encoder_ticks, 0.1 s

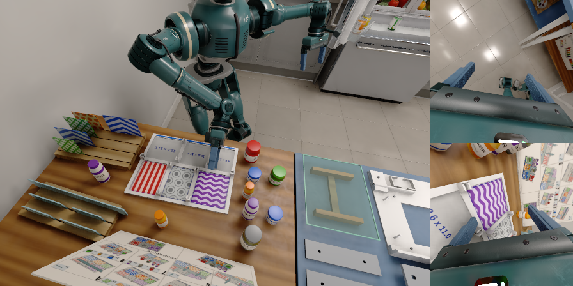R joints -64 139 36 113 -138 77 40, 533 -349 74, 60 -56 -57, 41 -39 82, 110. L joints 97 79 -75 135 92 -95 57, 356 292 185, 30 0 -95, 1 -100 0, 110. Torso joints 365. Base. Camera 866 -576 710, -51 35 -78, 53 85 3
1323,3629,2461,3332,476,2926,2501,110,3149,2944,1196,3588,3095,969,2693,110,365,0,0,2048

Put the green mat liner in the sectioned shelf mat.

1374,3614,2465,3351,511,2931,2463,110,3149,2944,1196,3588,3094,969,2693,110,365,0,0,2048
